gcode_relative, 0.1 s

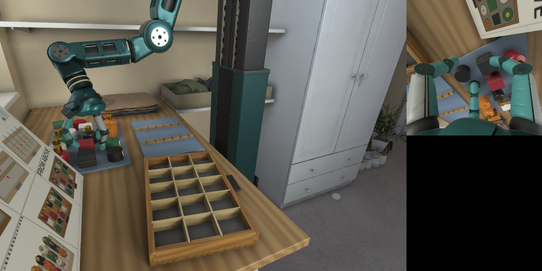R 415 63 862, 2 -1 -100, 55 -84 2, 68, tips 0 -42 153, 37 21 152, -37 21 153. Base. Camera 382 768 1179, -39 -82 -42, -91 42 3

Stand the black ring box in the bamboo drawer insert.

G91 G1 X5.3 Y-9.6 Z-0.1 A0.1 B0.2 C0.1 S67.7
